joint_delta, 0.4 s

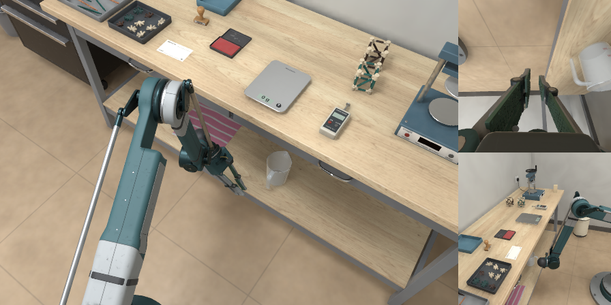R joints 67 71 162 -40 104 -71, 144 -769 404, -68 -1 -74, -2 -100 3, 21. Torso joints 7. Camera -331 -18 1965, 33 -47 -82, -82 -58 0

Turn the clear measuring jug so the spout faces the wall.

done
